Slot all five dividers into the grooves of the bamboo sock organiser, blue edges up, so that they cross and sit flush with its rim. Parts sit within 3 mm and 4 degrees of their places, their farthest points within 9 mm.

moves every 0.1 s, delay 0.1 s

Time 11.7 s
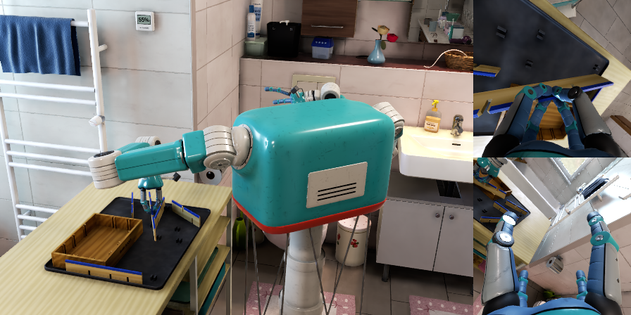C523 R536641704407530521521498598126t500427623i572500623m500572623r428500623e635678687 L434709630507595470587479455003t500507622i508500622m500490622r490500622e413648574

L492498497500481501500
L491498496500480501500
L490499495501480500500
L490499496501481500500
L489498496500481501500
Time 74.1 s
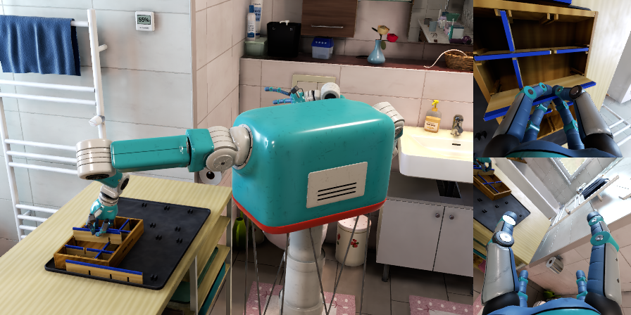C523 R536641704407530521521498598126t500427623i572500623m500572623r428500623e635678687 L392720615465593510418475448004t500509623i509500623m500491622r492500623e413629549

Li467502471r533503473
Li467502471r532503473
L501502499500500503500i467503471r532503473
L501505499501501505500i467503471r532503473
L501507499i467503471r532503473
L501509499i467503472r532503473
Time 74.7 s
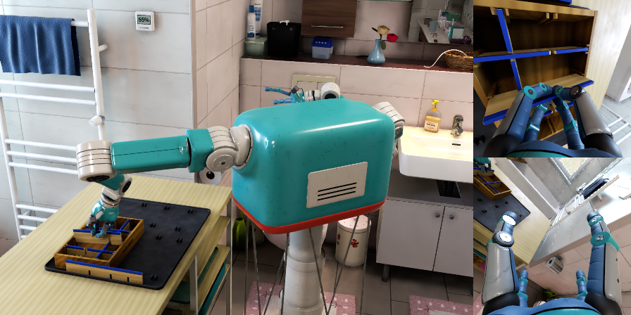C523 R536641704407530521521498598126t500427623i572500623m500572623r428500623e635678687 L392722615461592511419472448004t500509623i509500623m500491622r492500623e413631549

L500510499i467503472r533503473
L500510499i467503471r532503473
L500510499i467503471r532503473
L499510499i467503471r532503473
L499510499500500501500i467503471r532503473
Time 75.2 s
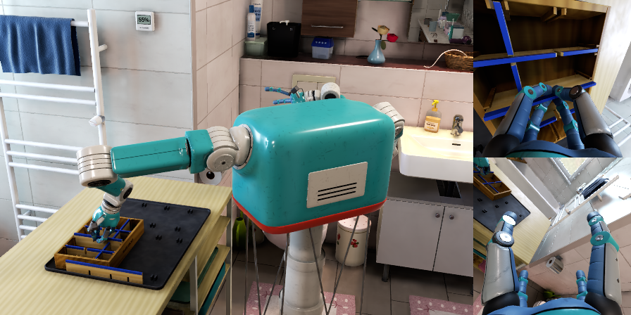C523 R536641704407530521521498598126t500427623i572500623m500572623r428500623e635678687 L392727615461592511419472448003t500508622i509500623m500491622r492500623e414635549

L500509499i467503471r532503473
L500508499i467503471r532503473
L500508499i467503471r532503473
L500510499i467503471r532503473
Lt500482488i473502480m500524482r526502481
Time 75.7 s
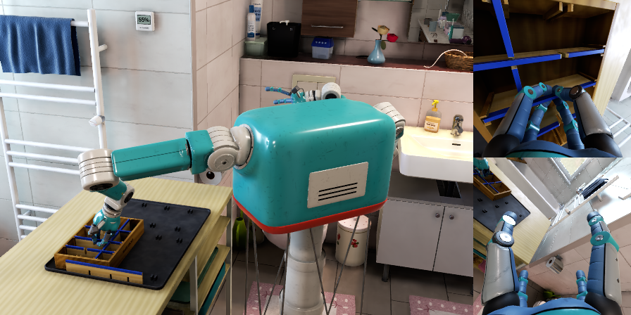C523 R536641704407530521521498598126t500427623i572500623m500572623r428500623e635678687 L392729615460591511420471448004t500508622i509500623m500491622r492500623e414638550

L499507499t500494497i490501495m500509495r510501495
L500503498t500501500i501500500m500499500r499500500
L500502499t500502500i502500500m500498500r498500500
Lt500503500i503500500m500497500r497500500
Lt500503500i504500500m500496500r497500500
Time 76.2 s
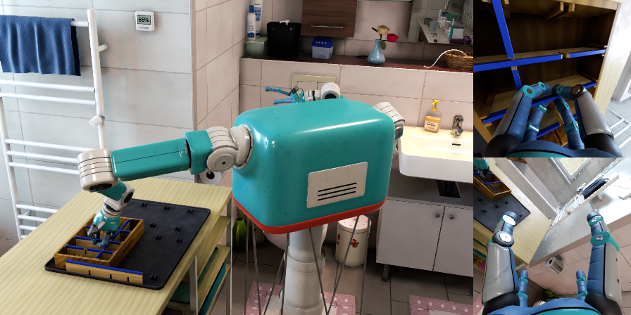C523 R536641704407530521521498598126t500427623i572500623m500572623r428500623e635678687 L392730615460591511419471448009t500512623i511500623m500489622r489500624e414638550

Lt500504500i505500500m500495500r494500499
L500500499t500505500i505500500m500493501
Lt500502500i503500500m500493502r497500500
L500499500i501500500m500492502
L501499500m500492502
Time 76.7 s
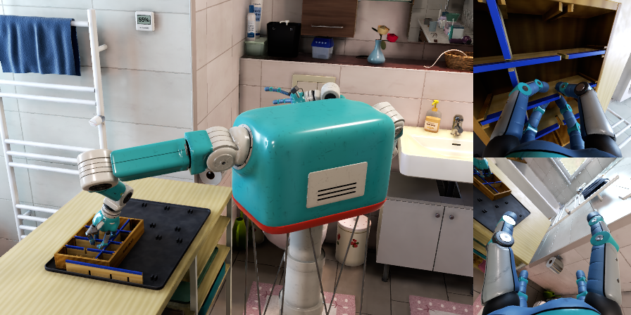C523 R536641704407530521521498598126t500427623i572500623m500572623r428500623e635678687 L392730615461591511419472448017t500516623i516500623m500486622r484500623e414637550

hold
Lm500494502
hold
L500499500500500500500
hold
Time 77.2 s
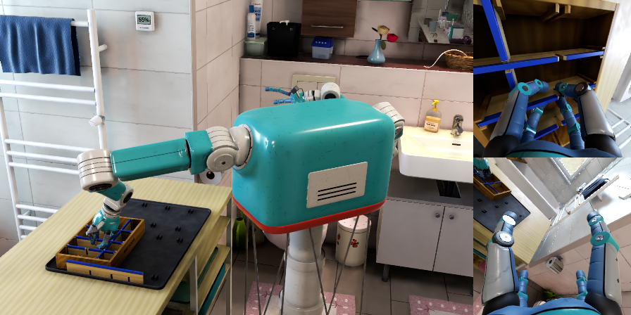C523 R536641704407530521521498598126t500427623i572500623m500572623r428500623e635678687 L392730615461591511419472448022t500516623i516500623m500481624r484500624e414637550

Lm500499500
hold
Lm500501500
Lt500502500i501500500m500501499r498500499
Lm500503499
Lr498500500
hold
L501497499
L501494499
L501487499t500504500i505500500m500496500r496500500
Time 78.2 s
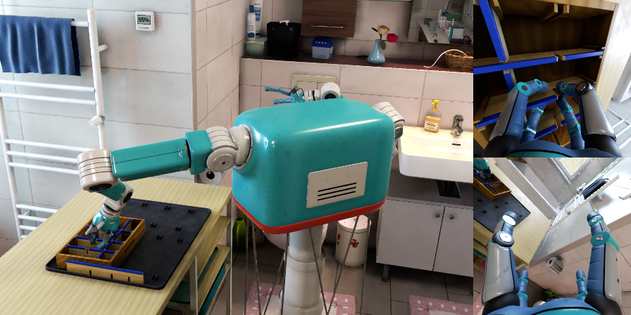C523 R536641704407530521521498598126t500427623i572500623m500572623r428500623e635678687 L392729615461591511419472448022t500518623i517500623m500482623r482500623e414637550

L501475499
L503468496
L507469488499500498500
L512476477499500496500
L519486466498500494500
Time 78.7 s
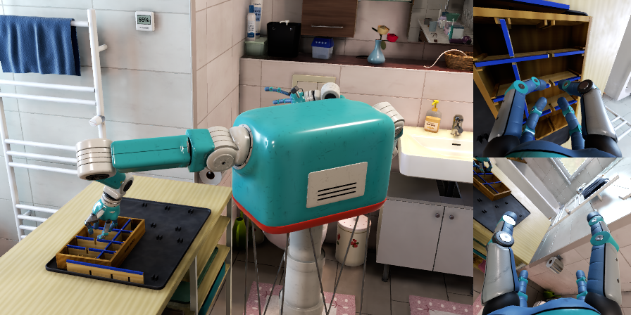C523 R536641704407530521521498598126t500427623i572500623m500572623r428500623e635678687 L394717611462592510419473448030t500522623i522500623m500479623r478500623e415623545

L524496457497500492500
L527501453497501490500
L527503453497501490500
L526506453497500491500
L522508459497500492500
